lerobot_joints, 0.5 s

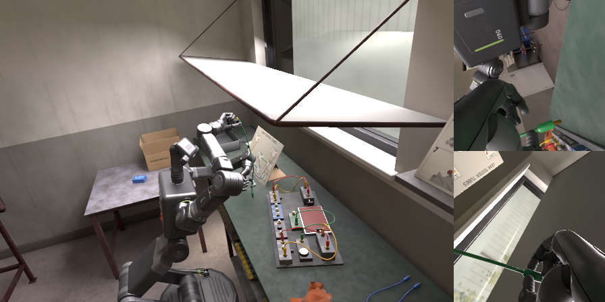R joints 153 32 -74 110 68 -67 -20, 426 -24 552, 99 -14 0, 14 99 0, 1, tips 17 35 106, 19 56 108, 7 46 62, -10 44 56, -22 42 51. L joints 70 31 -43 96 126 -86 -129, 439 12 128, 16 -87 -46, 98 18 0, 14, tips 17 -27 106, 17 -67 108, 6 -43 74, -10 -40 67, -21 -39 60. Torso joints 175. Base. Camera 39 -1288 1025, 20 88 -42, 95 -28 -13
{"right_j1.pos": 152.7, "right_j2.pos": 32.5, "right_j3.pos": -74.4, "right_j4.pos": 109.7, "right_j5.pos": 68.2, "right_j6.pos": -66.8, "right_j7.pos": -20.0, "right_grip.pos": 1, "right_thumb_x.pos": 17.1, "right_thumb_y.pos": 34.6, "right_thumb_z.pos": 105.9, "right_index_x.pos": 18.6, "right_index_y.pos": 56.2, "right_index_z.pos": 107.7, "right_middle_x.pos": 6.5, "right_middle_y.pos": 45.7, "right_middle_z.pos": 62.4, "right_ring_x.pos": -10.2, "right_ring_y.pos": 43.6, "right_ring_z.pos": 55.9, "right_little_x.pos": -21.8, "right_little_y.pos": 41.8, "right_little_z.pos": 50.6, "left_j1.pos": 69.6, "left_j2.pos": 31.0, "left_j3.pos": -43.4, "left_j4.pos": 96.4, "left_j5.pos": 126.4, "left_j6.pos": -86.1, "left_j7.pos": -129.2, "left_grip.pos": 14, "left_thumb_x.pos": 17.1, "left_thumb_y.pos": -26.7, "left_thumb_z.pos": 106.3, "left_index_x.pos": 17.2, "left_index_y.pos": -67.4, "left_index_z.pos": 107.7, "left_middle_x.pos": 5.7, "left_middle_y.pos": -43.3, "left_middle_z.pos": 74.5, "left_ring_x.pos": -10.4, "left_ring_y.pos": -40.0, "left_ring_z.pos": 66.6, "left_little_x.pos": -21.5, "left_little_y.pos": -38.9, "left_little_z.pos": 59.6, "t1.pos": 174.6, "forward.pos": 0.0, "left.pos": 0.0, "turn_left.pos": 0.0}

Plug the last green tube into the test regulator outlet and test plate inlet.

{"right_j1.pos": 152.7, "right_j2.pos": 32.5, "right_j3.pos": -74.4, "right_j4.pos": 109.7, "right_j5.pos": 68.2, "right_j6.pos": -66.8, "right_j7.pos": -20.0, "right_grip.pos": 0, "right_thumb_x.pos": 17.8, "right_thumb_y.pos": 43.7, "right_thumb_z.pos": 101.7, "right_index_x.pos": 20.6, "right_index_y.pos": 48.0, "right_index_z.pos": 102.7, "right_middle_x.pos": 6.5, "right_middle_y.pos": 45.7, "right_middle_z.pos": 62.5, "right_ring_x.pos": -10.7, "right_ring_y.pos": 43.4, "right_ring_z.pos": 55.4, "right_little_x.pos": -21.4, "right_little_y.pos": 41.7, "right_little_z.pos": 50.7, "left_j1.pos": 67.5, "left_j2.pos": 26.2, "left_j3.pos": -44.7, "left_j4.pos": 93.2, "left_j5.pos": 123.0, "left_j6.pos": -83.5, "left_j7.pos": -133.1, "left_grip.pos": 14, "left_thumb_x.pos": 17.0, "left_thumb_y.pos": -25.9, "left_thumb_z.pos": 106.6, "left_index_x.pos": 17.2, "left_index_y.pos": -67.3, "left_index_z.pos": 107.9, "left_middle_x.pos": 5.6, "left_middle_y.pos": -43.4, "left_middle_z.pos": 75.2, "left_ring_x.pos": -10.6, "left_ring_y.pos": -40.1, "left_ring_z.pos": 66.8, "left_little_x.pos": -20.8, "left_little_y.pos": -39.1, "left_little_z.pos": 59.2, "t1.pos": 174.5, "forward.pos": -0.2, "left.pos": 0.0, "turn_left.pos": 0.0}
